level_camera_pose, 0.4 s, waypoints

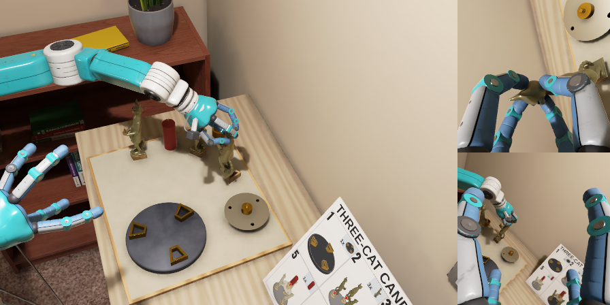R -235 541 432, 61 7 79, 76 25 -60, 126, tips 0 -73 123, 72 0 123, 0 72 123, -72 0 123. L 22 796 788, 74 67 -7, -52 51 -69, 21, tips 0 18 122, 17 0 122, 0 -17 122, -17 0 122. Base. Camera 1024, 2 74 67, 100 -2 0
R441635358561507579576525440126t500500500i500500500m500500500r500500500 L506699447574567493448551431021t500500500i500500500m500500500r500500500 B500500500

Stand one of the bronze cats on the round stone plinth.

L488695412572567482438551440006t500488493i484502492m500516491r517502491
